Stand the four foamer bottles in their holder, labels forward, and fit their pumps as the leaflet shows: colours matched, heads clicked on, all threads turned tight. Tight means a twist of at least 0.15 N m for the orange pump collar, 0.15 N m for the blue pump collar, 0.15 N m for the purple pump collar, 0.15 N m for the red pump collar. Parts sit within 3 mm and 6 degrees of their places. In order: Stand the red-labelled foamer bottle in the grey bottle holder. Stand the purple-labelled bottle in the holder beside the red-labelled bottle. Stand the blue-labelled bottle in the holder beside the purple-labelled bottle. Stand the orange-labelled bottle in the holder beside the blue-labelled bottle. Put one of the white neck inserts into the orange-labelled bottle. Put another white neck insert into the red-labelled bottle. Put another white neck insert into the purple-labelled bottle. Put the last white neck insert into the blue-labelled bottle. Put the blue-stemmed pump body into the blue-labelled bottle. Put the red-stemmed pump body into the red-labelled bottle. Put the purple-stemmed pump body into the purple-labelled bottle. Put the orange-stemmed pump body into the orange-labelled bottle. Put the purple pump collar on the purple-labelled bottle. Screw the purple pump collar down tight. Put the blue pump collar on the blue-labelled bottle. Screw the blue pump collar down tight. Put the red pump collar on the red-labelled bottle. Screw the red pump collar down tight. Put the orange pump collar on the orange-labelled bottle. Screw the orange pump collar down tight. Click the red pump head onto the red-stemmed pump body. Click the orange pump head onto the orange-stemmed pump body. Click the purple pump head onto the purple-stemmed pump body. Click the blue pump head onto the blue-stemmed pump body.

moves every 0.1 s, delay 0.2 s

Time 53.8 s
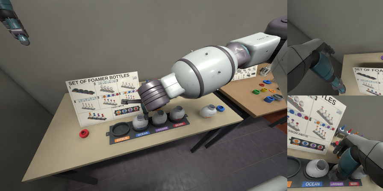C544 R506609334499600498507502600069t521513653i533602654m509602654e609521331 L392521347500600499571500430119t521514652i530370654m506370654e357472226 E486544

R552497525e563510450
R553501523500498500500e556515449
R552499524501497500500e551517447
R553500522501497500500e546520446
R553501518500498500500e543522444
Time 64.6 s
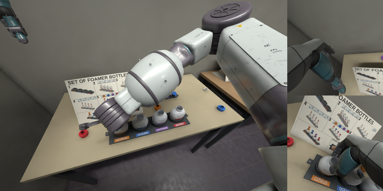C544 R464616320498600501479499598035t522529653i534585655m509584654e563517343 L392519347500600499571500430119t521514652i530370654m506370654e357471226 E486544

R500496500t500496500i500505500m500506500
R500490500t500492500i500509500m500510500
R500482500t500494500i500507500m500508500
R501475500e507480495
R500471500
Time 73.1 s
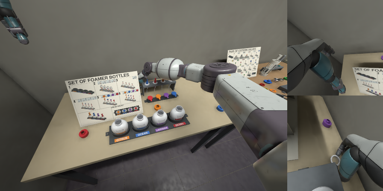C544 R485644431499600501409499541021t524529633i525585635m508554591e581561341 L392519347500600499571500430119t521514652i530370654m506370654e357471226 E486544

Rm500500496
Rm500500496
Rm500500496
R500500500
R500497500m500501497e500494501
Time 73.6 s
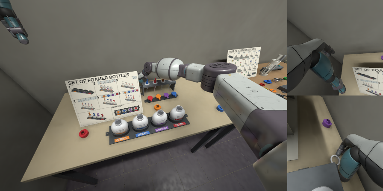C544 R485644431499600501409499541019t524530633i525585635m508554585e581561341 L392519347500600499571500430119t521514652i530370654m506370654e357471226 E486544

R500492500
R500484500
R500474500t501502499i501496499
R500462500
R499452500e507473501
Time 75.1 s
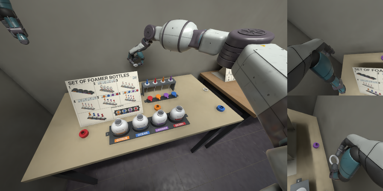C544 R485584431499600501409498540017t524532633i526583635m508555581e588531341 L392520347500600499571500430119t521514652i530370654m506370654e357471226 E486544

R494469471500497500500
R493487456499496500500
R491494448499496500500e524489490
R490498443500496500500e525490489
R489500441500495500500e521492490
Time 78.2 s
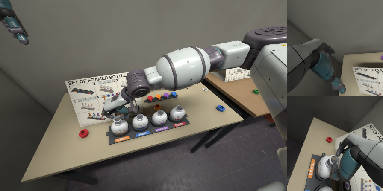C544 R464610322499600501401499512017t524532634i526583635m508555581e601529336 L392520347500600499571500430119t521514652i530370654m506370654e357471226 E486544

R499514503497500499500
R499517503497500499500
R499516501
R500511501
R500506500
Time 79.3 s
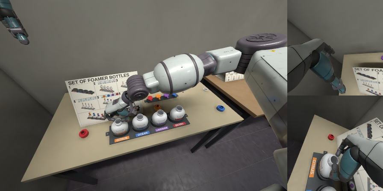C544 R463618323500600498401501511017t524532633i526583635m508555581e599534337 L392520347500600499571500430119t521514652i530370654m506370654e357471226 E486544

hold
hold
R500501500t500501500i500498500
R500500500t500500499i500499500
R500500500t500499500i500501500
hold
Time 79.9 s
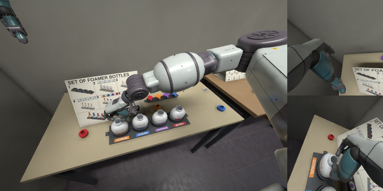C544 R463617322500600498401501511017t524532633i526583635m508555581e598532337 L392519347500600499571500430119t521514652i530370654m506370654e357471226 E486544

Rt500498500i500502500
Rt500498500i500502500
R500500500t500494500i499506500m500500501
R500499500t500499500i500502500m500499506
R500495500t500497500i499504500m500499508
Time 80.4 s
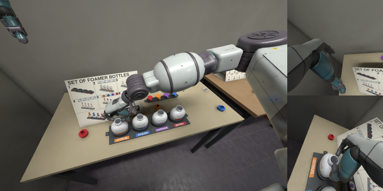C544 R464617322500600497401501512020t524530633i526585635m508555581e598532337 L392519347500600499571500430119t521514652i530370654m506370654e357471226 E486544

R502490502t500496502i499505502m500499508
R507483507500502500500m500500506
R514477512500503500500
R524473520501504500500
R531472526500505500500m500500501e534485481
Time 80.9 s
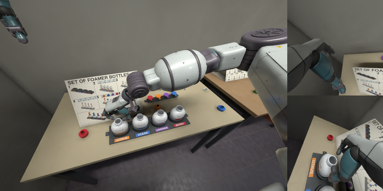C544 R465613323500600497401501512029t524524635i524592637m508554591e600530336 L392519347500600499571500430119t521514652i530370654m506370654e357471226 E486544

R536473531500506500500e537484478
R538474534500507499500
R539476535500507499500
R539478535500507499500
R540484535500507499500e531498477
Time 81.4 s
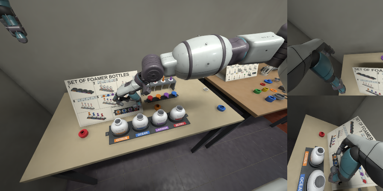C544 R480599336500600498402500522031t524523635i524593637m508554593e617523326 L392518347500600499571500430119t521514652i530370654m506370654e357471226 E486544

R542488536501507499500e529500477
R542493538501507500500e526503478
R543500537500508500500e525508479
R543500538500508500500e522506480
R544500538501508499500e518504482
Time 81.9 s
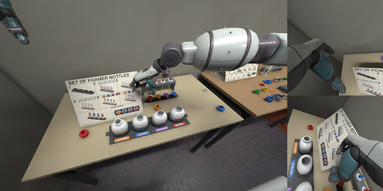C544 R501592355500600499406500533031t524523635i524593637m508554593e633524314 L392520347500600499571500430119t521514652i530370654m506370654e357472226 E486544

R543500538501508499500
R543500538501508499500
R543500538500507500500
R544501538500507500500e510505490
R543500538501508499500e508502491
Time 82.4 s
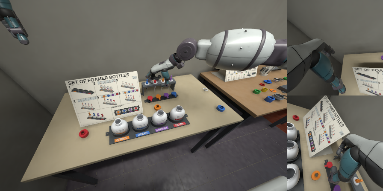C544 R523592374499600499411500546031t524523635i524593637m508554593e643528305 L392520347500600499571500430119t521514652i530370654m506370654e357471226 E486544

R543499539501508499500e507501492
R543500538501508499500e505502495
R543500538501508500500e504503496
R542504537501508500500e502503498
R541509536501507500500
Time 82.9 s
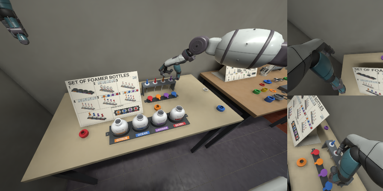C544 R545592393499600499418500557031t524523635i524593637m508554593e647530301 L392520347500600499571500430119t521514652i530370654m506370654e357471226 E486544

R538518533501507499500
R535528530501506499500
R532535528501506499500
R531539528501506500500e494508508
R530541527501506500500
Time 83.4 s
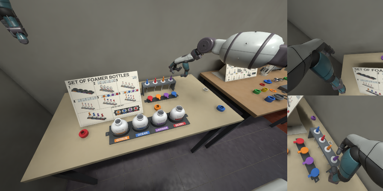C544 R565598411499600500426499567031t524523635i524593637m508554593e647533301 L392519347500600499571500430119t521514652i530370654m506370654e357471226 E486544

R529541527501505500500
R526541526501505499500
R519536528501505499500
R504527530501504500500
R488519533e472507527
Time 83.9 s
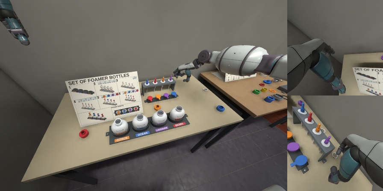C544 R581619425499600500433499574031t524523635i524593637m508554593e643540306 L392520347500600499571500430119t521514652i530370654m506370654e357472226 E486544

R473511533501501499500
R464507532
R466509526
R475513519
R487514511501500500500
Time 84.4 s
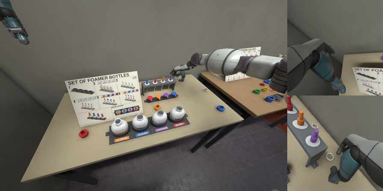C544 R575628440499600500436499577031t524523635i524593637m508554593e629544319 L392520347499600499571500430119t521514652i530370654m506370654e357471226 E486544

R494511505
R498506501
hold
hold
hold
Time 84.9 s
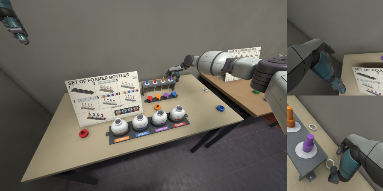C544 R568633446499600501436499577031t524523635i524593637m508554593e621548325 L392520347499600499571500430119t521514652i530370654m506370654e357471226 E486544

hold
R500504500t500501500i500499500
R500508500t500503499i500497499m500500498
R500515500t500501500i500499500m500501500
R500520501t500502500i500498500m500500499e495507502
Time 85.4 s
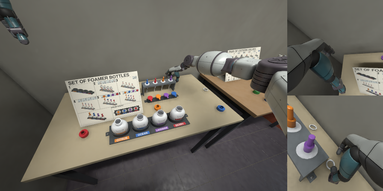C544 R568634446499600501436499577031t524523635i524593637m508554593e621548325 L392520347500600499571500430119t521514652i530370654m506370654e357471226 E486544

R500522500t500502499i500498499m500500496
R500519500i500498499
R501512500m500500496
R500507500t500499499i500501499m500500504
R500503500t500498499i500502499m500500505
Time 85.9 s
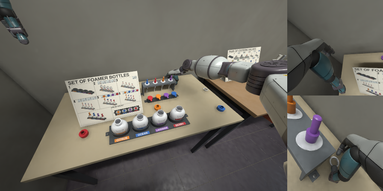C544 R568643446499600501436499577026t524526634i525590636m508554589e619552326 L392519347500600499571500430119t521514652i530370654m506370654e357471226 E486544

hold
Ri500503500
Rt500502500i500499500
Rt500505501i500496501
hold
Rt500504500i500496501
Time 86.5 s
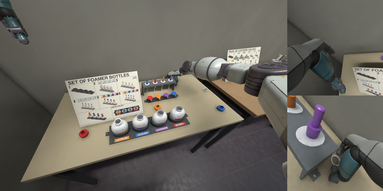C544 R568644446499600501436499577028t524525633i525591634m508554593e619554326 L392519347500600499571500430119t521514652i530370654m506370654e357471226 E486544

Ri501495500
Rt500502499i501495500
Rt500499499i500499499
Rt500501499i500498499m500500496
hold
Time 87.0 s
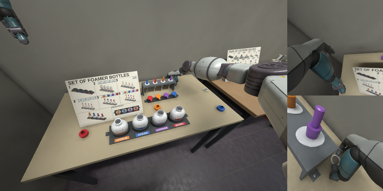C544 R568644446499600501436499577020t524529633i525586635m508554593e619554326 L392519347500600499571500430119t521514652i530370654m506370654e357471226 E486544

Rt500504500i500497500m500500496
Rm500500496
Rm500500496
Ri501496499m500500496
Rt501503499m500500496
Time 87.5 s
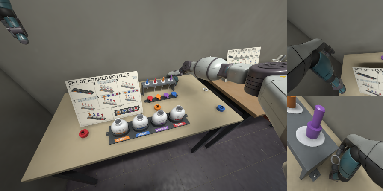C544 R568644446499600501436499577020t524530633i525585635m508555588e619554326 L392519347500600499571500430119t521514652i530370654m506370654e357471226 E486544

R500500500
R500498500m500501497
R501493499
R503487496
R508484489500499500500
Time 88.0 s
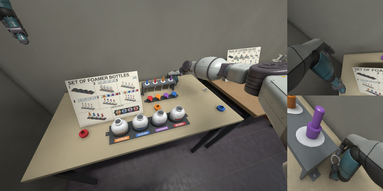C544 R568644446499600501436499577019t525530633i526585635m508555582e619553326 L392519347500600499571500430119t521514652i530370654m506370654e357471226 E486544

R516482480500498500500
R524482470500496500500e535486474
R531484461500495501500e541485467
R535485455500495501500
R536487453499495501500
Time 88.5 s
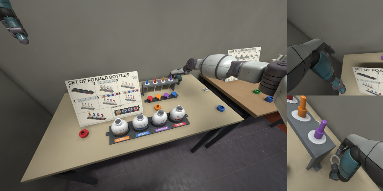C544 R574636439500600502434499575019t525531633i526584635m508556581e629548319 L392520347500600499571500430119t521514652i530370654m506370654e357471226 E486544

R531486453499494500500
R523485453499494500500
R510484452499494500500
R496483451499494501500e525492464
R484483450499493501500
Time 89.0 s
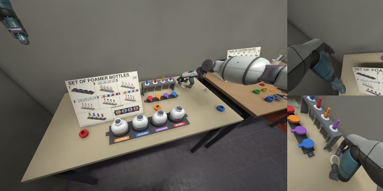C544 R589629416500600503427498568019t525531633i526584635m508556581e650544298 L392520347500600499571500430119t521514652i530370654m506370654e356472226 E486544

R476482450498493500500
R472483449498493500500
R471482450499493500500
R471482449499493500500
R471482449499493501500
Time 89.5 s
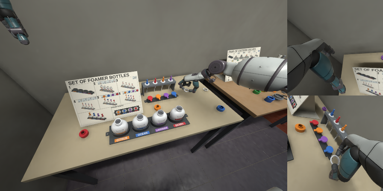C544 R582621391500600502420498560019t525531633i526584635m508556581e660542282 L392520347500600499571500430119t521514652i530370654m506370654e357472226 E486544

R471482449499493501500
R471482450499492501500
R471483451499493500500
R472485452499493500500
R475490458499494500500
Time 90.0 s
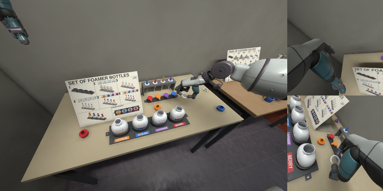C544 R567612365499600503413498550019t525531633i526584635m508556581e666542270 L392520347500600499571500430119t521514652i530370654m506370654e357472226 E486544

R480496467499495501500
R488503478
R494507489499498501500
R498507496
hold
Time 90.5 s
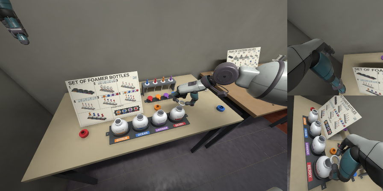C544 R556608346500600503409498542019t525531633i526584635m508556581e668542265 L392520347500600499571500430119t521514652i530370654m506370654e357472226 E486544

R500501500499500500500
hold
hold
R499503501
R499508502501500500500
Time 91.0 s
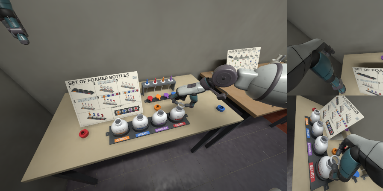C544 R556610345499600502409499541019t525531633i526584635m508556581e667542265 L392520347500600499571500430119t521514652i530370654m506370654e357471226 E486544

R499513502502500500500
R500516501
R500514500
R500510500
R500506500
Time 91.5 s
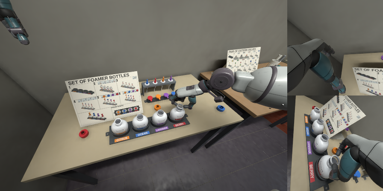C544 R555614346499600503409498541019t525531633i526584635m508556581e667542266 L392520347500600499571500430119t521514652i530370654m506370654e357471226 E486544

R500504500
R500502500501500500500
hold
hold
R500499500
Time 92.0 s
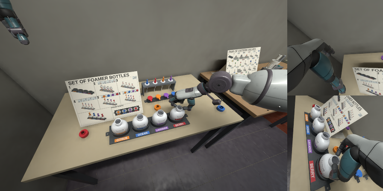C544 R555617346499600504409498541019t525531633i526584635m508556581e667543266 L392520347500600499571500430119t521514652i530370654m506370654e357471226 E486544

Rt500501500i500499500
Rt500499500i500501500
hold
Rt500498500i500501500
Ri500501500
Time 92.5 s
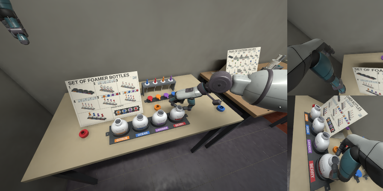C544 R555617346499600504409498541019t525531633i526585635m508556581e667543266 L392520347500600499571500430119t521514652i530370654m506370654e357471226 E486544

Rt500496500i500503500
R500499500t500499500m500499504
R501496501t500496500i499505500m500500507
R502492502500501500500t499495502i498506501m500499509
R508489507500504500500t499496502m500500507
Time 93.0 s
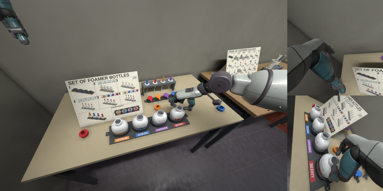C544 R555617346499600504409498541024t525527633i526587635m508555582e667543266 L392520347500600499571500430119t521514652i530370654m506370654e357471226 E486544

R516489514500507500500i499503501m500500505
R528494524499510500500m500500503
R536500531499513500500
R542505536500516501500
R544507537500517500500
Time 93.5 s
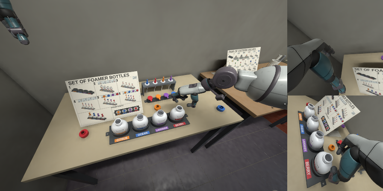C544 R562613351499600504413498548031t524523635i524593636m508555592e668542263 L392520347500600499571500430119t521514652i530370654m506370654e357472226 E486544

R545508538500518500500
R544508538500518500500
R545508539500518500500
R545508539500518499500
R545509539501518499500
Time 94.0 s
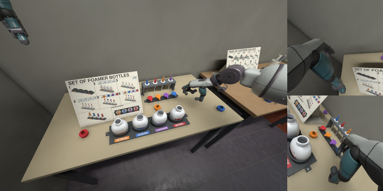C544 R584616370499600502430498572031t524523635i524594636m508554593e669542261 L392520347500600499571500430119t521514652i530370654m506370654e357472226 E486544

R545509538501517499500
R545508538501517499500
R544508539501518499500
R544508539501518499500
R545509539500518499500e494501519
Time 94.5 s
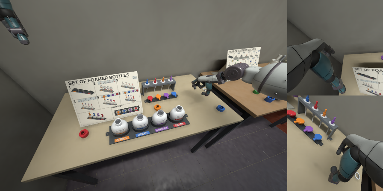C544 R607620389499600501455498589031t524523635i524594636m508554593e667543265 L392520347500600499571500430119t521514652i530370654m506370654e357471226 E486544

R545509539500517499500e491501522
R544508539501517499500e490500524
R542511537501517499500
R539511535501516499500
R532515528500513499500
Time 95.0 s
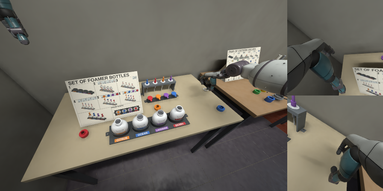C544 R630625408499600500484499599031t524523635i524594636m508554593e663544275 L392520347499600499571500430119t521514652i530370654m506370654e357471226 E486544

R523517521501509498500
R513517512501505498500
R505513505
R501506501501501499500
hold
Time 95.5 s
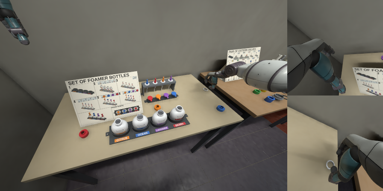C544 R644632420499600500504500600031t524523635i524594636m508554593e658546285 L392520347499600499571500430119t521514652i530370654m506370654e357471226 E486544

hold
R500501500500500500500
R500501500
hold
R500502500t500501500i500499500
